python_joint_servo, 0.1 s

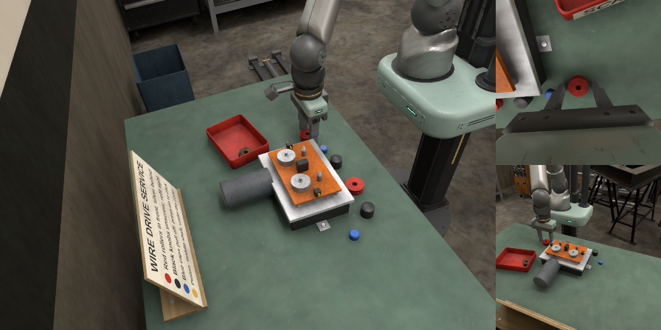R joints 5 26 23 124 -18 34 32, 439 110 20, 0 0 -100, 0 -100 0, 52. Torso joints 505. Camera 727 765 648, -13 -69 -71, -95 30 -12
arm.servo_j([0.082, 0.449, 0.410, 2.156, -0.318, 0.595, 0.556])
arm.gripper.move(0.052)
torso.move(0.505)

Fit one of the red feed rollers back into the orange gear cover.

arm.servo_j([0.079, 0.456, 0.404, 2.157, -0.324, 0.586, 0.560])
